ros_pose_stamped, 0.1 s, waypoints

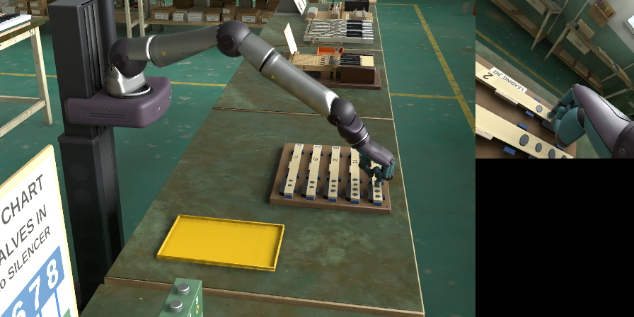R 809 -115 864, 1 0 -100, 100 0 1, 0, tips 21 44 80, 17 48 124, 6 43 75, -10 40 66, -22 39 59. Base. Camera 697 -1621 1621, -17 89 -42, 98 18 0
pose: {position: {x: 0.8087, y: -0.1148, z: 0.8637}, orientation: {x: 0.707, y: 0.707, z: 0.005, w: 0.003}}
gripper: {position: 0.0000}
thumb: {thumb_x: 0.0206, thumb_y: 0.0440, thumb_z: 0.0802}
index: {index_x: 0.0174, index_y: 0.0476, index_z: 0.1245}
middle: {middle_x: 0.0059, middle_y: 0.0432, middle_z: 0.0745}
ring: {ring_x: -0.0101, ring_y: 0.0400, ring_z: 0.0660}
little: {little_x: -0.0220, little_y: 0.0386, little_z: 0.0595}
base: {forward: 0.0000, left: 0.0000, turn_left: 0.000}

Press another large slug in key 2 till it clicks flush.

pose: {position: {x: 0.8109, y: -0.1347, z: 0.8699}, orientation: {x: 0.707, y: 0.707, z: -0.001, w: 0.000}}
thumb: {thumb_x: 0.0214, thumb_y: 0.0445, thumb_z: 0.0804}
index: {index_x: 0.0170, index_y: 0.0479, index_z: 0.1249}
middle: {middle_x: 0.0059, middle_y: 0.0432, middle_z: 0.0744}
ring: {ring_x: -0.0103, ring_y: 0.0399, ring_z: 0.0668}
little: {little_x: -0.0220, little_y: 0.0386, little_z: 0.0594}
base: {forward: 0.0005, left: 0.0004, turn_left: -0.001}
